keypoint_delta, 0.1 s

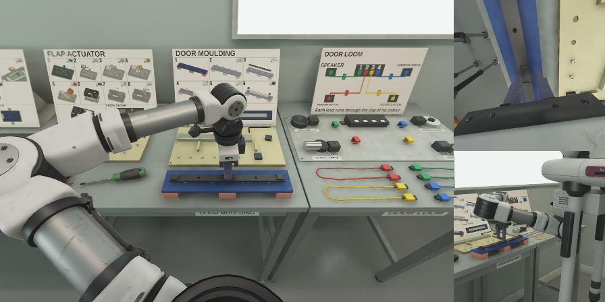R 2 449 385, 0 100 -1, -6 1 100, 30. Base. Head 0 44. Camera 509, 0 69 72, 100 0 0

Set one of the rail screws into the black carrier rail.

R499493539511501509489501491 B500500500
